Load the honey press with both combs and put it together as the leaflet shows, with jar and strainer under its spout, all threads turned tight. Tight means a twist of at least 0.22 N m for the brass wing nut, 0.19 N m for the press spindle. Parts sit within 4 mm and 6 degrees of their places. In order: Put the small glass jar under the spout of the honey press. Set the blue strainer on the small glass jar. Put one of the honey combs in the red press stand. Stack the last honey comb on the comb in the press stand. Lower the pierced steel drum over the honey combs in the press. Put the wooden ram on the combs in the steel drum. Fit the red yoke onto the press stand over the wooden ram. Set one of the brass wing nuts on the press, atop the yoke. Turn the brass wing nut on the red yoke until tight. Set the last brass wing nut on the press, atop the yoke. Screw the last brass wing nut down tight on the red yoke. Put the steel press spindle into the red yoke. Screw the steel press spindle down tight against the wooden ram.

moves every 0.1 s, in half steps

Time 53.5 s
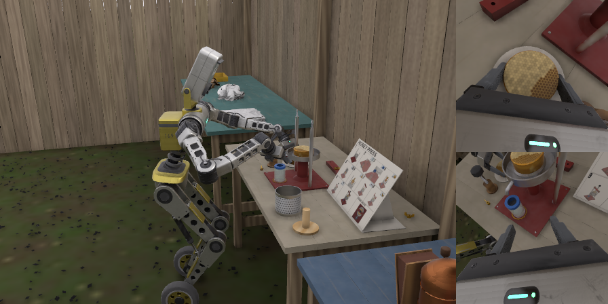C520 R555695753543566562582500443072e472680685 L592736856545569443421500438098e501690913

L496442505500498500500
L491414511500494500500
L481404515500490500500
L471400508500486500500
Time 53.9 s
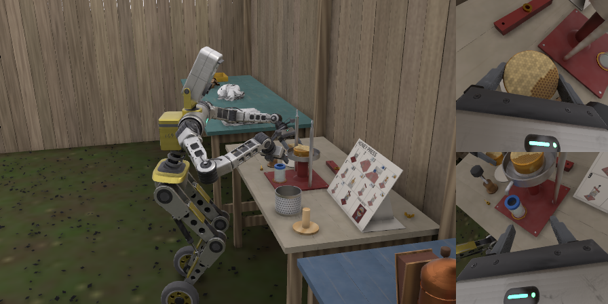C520 R555695753543566562582500443072e472680685 L589717859548569446425500433098e498682918

L463406492500484500500
L457422464500484500500
L451442439500484500500
L447458424498484499500
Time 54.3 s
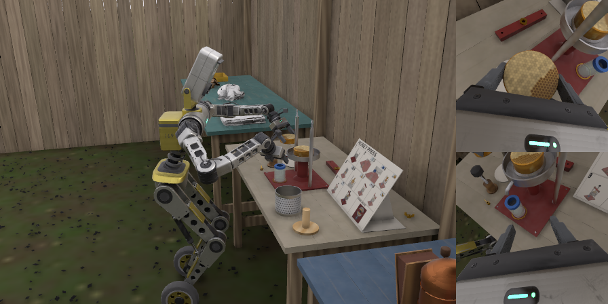C520 R555695753543566562582500443072e472680685 L579701849555569453434501425098e496676923

L447464418497484500500
L446466416499484502500
L448466417499484502500
L451466417500484500500
